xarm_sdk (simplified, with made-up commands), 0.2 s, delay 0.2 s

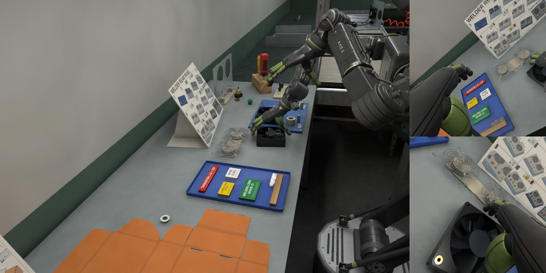R 500 71 30, 0 1 -100, 98 19 0, 96, tips 15 -31 112, 21 123 113, 4 124 114, -13 125 110, -29 120 89. L 398 269 330, -1 0 -100, -100 0 1, 96, tips 15 28 113, 21 -122 114, 4 -122 115, -13 -123 111, -28 -118 91. Base. Camera 301 1297 690, 34 -82 -47, -93 -35 -7
right.set_servo_cartesian([500.4, 70.8, 29.7, -179.8, -0.5, 101.2])
right.set_gripper_position(850)
right.move_thumb(15.2, -30.9, 111.9)
right.move_index(21.0, 123.4, 112.5)
right.move_middle(3.8, 124.1, 113.8)
right.move_ring(-12.6, 124.9, 109.6)
right.move_little(-29.2, 120.2, 89.2)
left.set_servo_cartesian([397.9, 269.4, 329.7, 179.4, -0.3, -90.2])
left.set_gripper_position(850)
left.move_thumb(15.1, 28.4, 113.1)
left.move_index(21.0, -121.6, 113.7)
left.move_middle(3.9, -122.2, 114.7)
left.move_ring(-12.9, -123.5, 110.9)
left.move_little(-28.4, -118.1, 91.3)
base.move(0.0, 0.0, 0.0)

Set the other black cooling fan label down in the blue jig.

right.set_servo_cartesian([500.6, 69.7, 27.2, -180.0, 0.0, 100.7])
right.move_thumb(15.0, -31.2, 111.7)
right.move_index(20.9, 123.6, 112.5)
right.move_middle(3.9, 124.3, 113.8)
right.move_ring(-12.7, 124.8, 109.7)
right.move_little(-29.1, 120.1, 88.8)
left.set_servo_cartesian([397.8, 269.6, 329.0, 179.4, -0.3, -90.2])
left.move_index(21.0, -122.3, 113.5)
left.move_middle(4.0, -123.0, 114.7)
left.move_ring(-12.8, -123.4, 110.9)
left.move_little(-28.6, -119.5, 90.5)
